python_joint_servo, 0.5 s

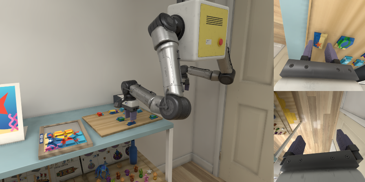R joints -8 38 -7 118 37 -101 22, 339 -355 940, 0 0 -100, 0 -100 0, 94. L joints -30 13 6 132 14 -102 93, 208 306 911, 0 0 -100, 100 -2 0, 38. Torso joints 520. Base. Camera -565 893 1287, 75 -62 -23, -64 -77 -2
right.servo_j([-0.134, 0.659, -0.121, 2.056, 0.639, -1.756, 0.387])
right.gripper.move(0.094)
left.servo_j([-0.524, 0.222, 0.107, 2.298, 0.250, -1.782, 1.619])
left.gripper.move(0.038)
torso.move(0.520)
base.move(0.000, 0.000, 0.000)

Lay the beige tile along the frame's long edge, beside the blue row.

left.servo_j([-0.525, 0.222, 0.107, 2.286, 0.250, -1.769, 1.613])
